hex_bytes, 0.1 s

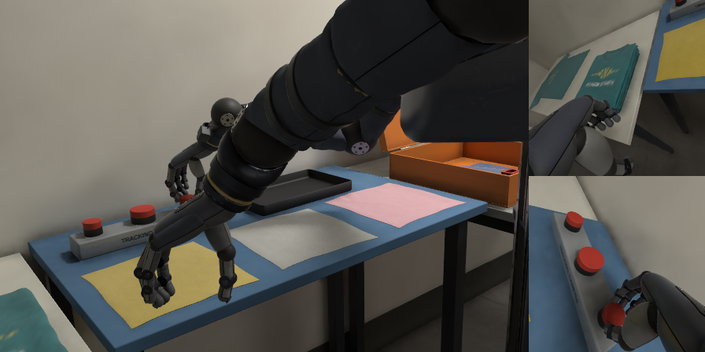R -203 367 1199, -2 100 0, -97 -2 25, 31, tips 14 25 124, 21 70 125, 4 71 126, -13 64 122, -28 66 110. L -101 298 584, 0 100 0, 98 0 -21, 57, tips 15 -10 124, 21 -83 126, 4 -83 125, -13 -83 122, -28 -85 109. Base. Camera 441, -1 26 96, 100 6 0

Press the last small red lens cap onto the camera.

8007FC823800800800D5A800800800800800800800800800800800800800800800800800800800800800676800800800800800800800800800800800800800800800800800800
